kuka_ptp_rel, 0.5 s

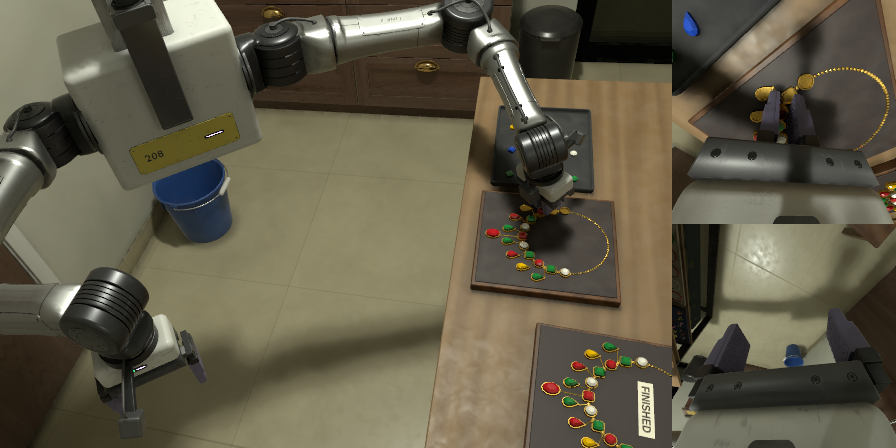R joints 96 28 -80 79 -87 103 -128, 603 -151 1054, 0 0 -100, 0 -100 0, 94. L joints 91 80 -106 93 75 -81 113, 442 605 852, -4 26 -97, 99 13 0, 13. Torso joints 252. Camera 1068 -1 1742, -65 18 -74, 40 91 -13

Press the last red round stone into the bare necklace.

L: PTP_REL {A1 -0.95, A2 -0.33, A3 -0.25, A4 -0.27, A5 -0.18, A6 1.11, A7 0.40}
L: GRIP(0.4)
